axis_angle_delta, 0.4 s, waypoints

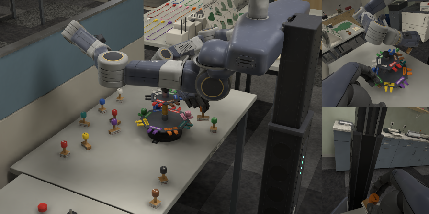R 225 -66 161, -38 -26 -89, -79 59 16, 17, tips 16 31 124, 23 63 125, 6 63 125, -10 43 56, -22 42 51. L 511 71 265, -32 8 -94, 27 96 0, 41, tips 15 -19 125, 24 -74 125, 6 -75 126, -10 -40 66, -21 -39 60. Base. Camera -366 1414 1005, 41 -78 -47, -89 -46 1

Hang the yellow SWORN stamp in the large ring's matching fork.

right position: 3.5 9.2 -4.3; rotation: 0.04 -0.01 1.00 20.2; gripper: 0.2; thumb: 0.0 1.3 -0.3; index: -0.1 -0.5 -0.2; middle: 0.0 -0.7 -0.3; ring: 0.0 0.0 0.0; little: 0.1 -0.1 0.0
left position: 6.6 7.3 -1.9; rotation: 0.01 0.06 1.00 25.3; thumb: 0.0 0.0 0.0; middle: 0.0 0.0 0.0; little: 0.0 0.0 0.0
base: 0.0 0.0 0.0
